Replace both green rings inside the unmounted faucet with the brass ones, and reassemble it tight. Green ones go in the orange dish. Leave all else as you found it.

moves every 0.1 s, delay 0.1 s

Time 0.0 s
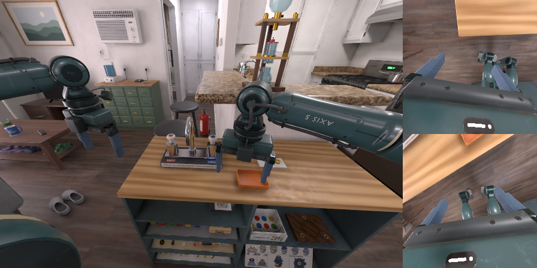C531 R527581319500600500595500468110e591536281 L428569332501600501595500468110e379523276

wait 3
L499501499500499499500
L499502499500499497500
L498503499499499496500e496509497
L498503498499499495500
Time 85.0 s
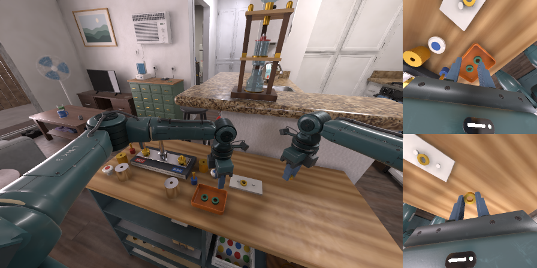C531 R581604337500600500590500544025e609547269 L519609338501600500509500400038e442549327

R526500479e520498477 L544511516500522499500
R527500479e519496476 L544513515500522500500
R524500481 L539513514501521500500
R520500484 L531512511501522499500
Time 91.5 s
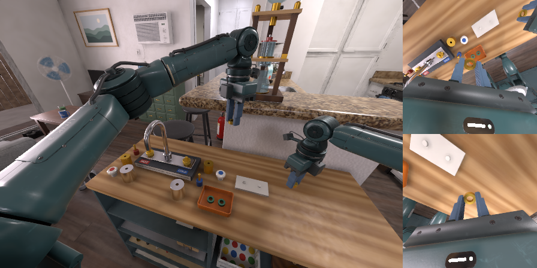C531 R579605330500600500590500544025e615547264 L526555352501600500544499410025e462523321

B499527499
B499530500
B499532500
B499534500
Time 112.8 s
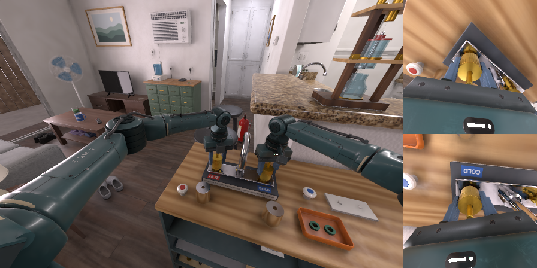C531 R565612349500600500400500499044e594552280 L518610365501600501599499516043e452551327

hold
R500502500500504501500 L500502499499504500500
R500502500499524501500e499498501 L500502499499525500500
R500502500499547501500 L500502498499547500500
R500502500499560501500 L500502498500560500500
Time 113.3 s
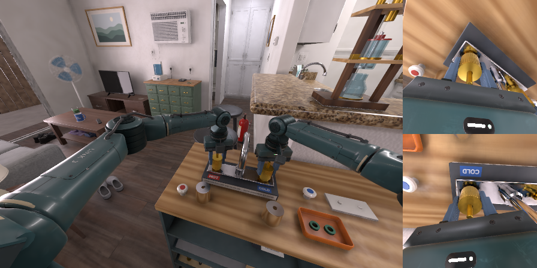C531 R565612350500600500401500511044e594552281 L518610365501600501600499503043e452551327

R500502500499562501500 L500502498500562500500e501499501
R500502500499562501500 L500502498500563500500
R500502500499562502500 L499502499500562500500
R500502501500562502500e500501501 L499502499500562500500
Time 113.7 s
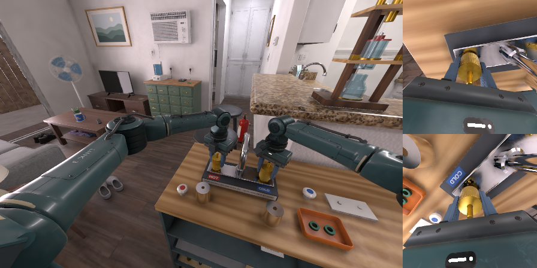C531 R565612349501600500434501575044e594552281 L518611365501600501576499435043e452551327

R500502501500562501500 L499502499500562500500
R500502501500562501500 L499502499500562500500e498498500
R500502501500562501500e501502499 L498502500500563500500
R500502501500562501500 L498502500500563500500
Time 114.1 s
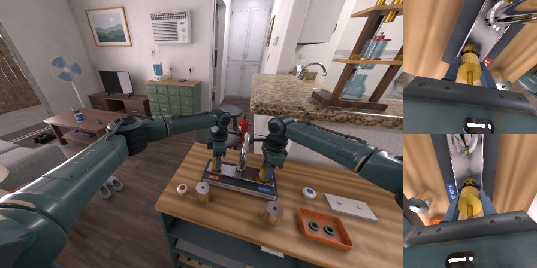C531 R565612350500600500527500596044e593552281 L518611365501600500488501401043e453551327

R500502501500562501500e501499499 L498502500500562500500
R501502501500562501500 L499501501500562500500
R501502501500562501500 L499501501500563500500
R501502501500562501500e501502499 L499501501500562500500
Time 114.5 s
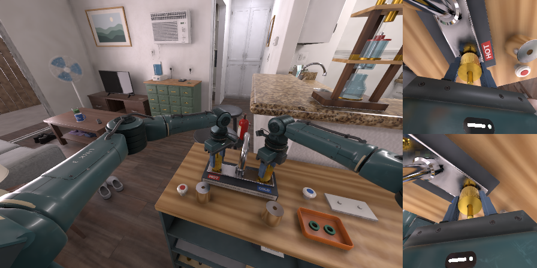C531 R565612350501600500591499541044e593552281 L518611365501600500415501447043e453551327

R501501500500562501500 L499501501500562499500
R501501500500562502500e502501499 L499501501500561499500e498498501
R501501500500558502500 L500501502500557499500
R500501500500538502500 L500501502500537499500
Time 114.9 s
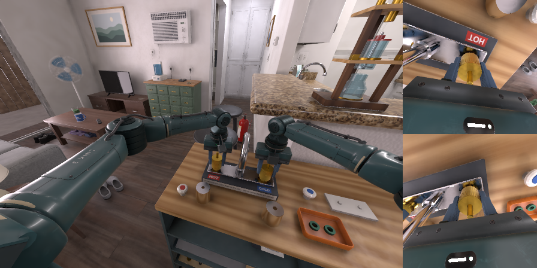C531 R565612350501600500590499456044e593553281 L518611365501600500405500531043e452551327

L500501501500515499500
R500501501500503501500
hold
L501501501
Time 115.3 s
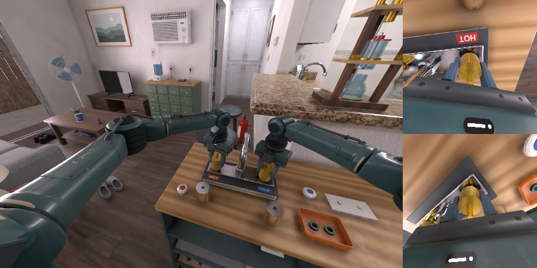C531 R565612350501600500571499429044e593553281 L517611365501600501421500561043e452551327

R500500500500500500500
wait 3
R500500500500500500514 L501502501500499499515
hold
hold
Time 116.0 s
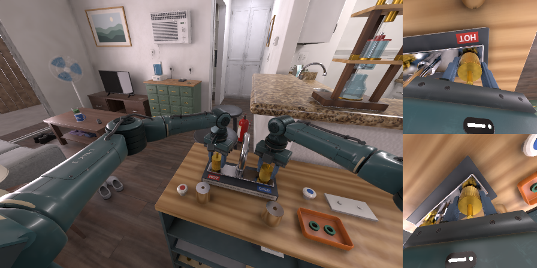C531 R565612349501600499570499429048e593553281 L517611365501600501420500560052e452551327

L500499500500500500500
R500500501500498500500 L500499500500499500500
R500500501500480501500 L500499500500481500500
R500500500500457501500 L500499500500457500500
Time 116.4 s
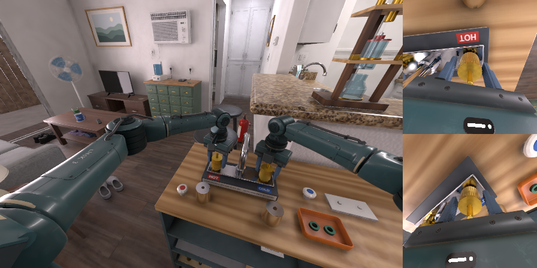C531 R565612350501600500573499431058e593553281 L518611365501600501419501558058e452552327

R500500499501443501500 L500499500499442500500
R500500499501439500500e501497500 L500499499499439500500e500498501
R500500500501438500500 L500500499500439500500
R500499500500439500500 L500500500500439501500
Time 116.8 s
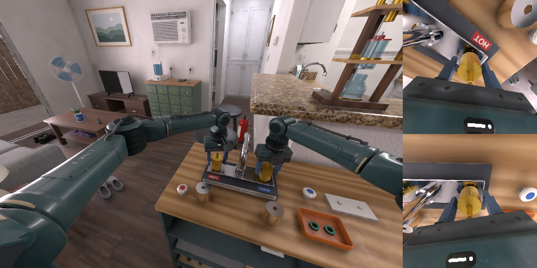C531 R565612349500600500600500493058e594553280 L517611365501600500400501493058e452552327

R500500500500439500500 L500500501500438501500
R500500500501438499500e500498500 L501500500500438500500e500500500
R500500500501438499500 L500500499500439500500
R500500500501439500500 L500500500500439500500e500498500
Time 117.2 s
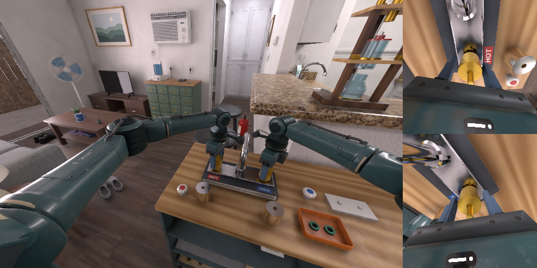C531 R565612349500600500569501573058e594553280 L518611365501600500442501419058e452552326

R500501500500439500500 L500501500500439500500
R501500500501439500500e501499500 L500500500500438500500
R500500500501439500500 L500500500499439500500
R500500500501439500500 L500500500500439500500e502498501
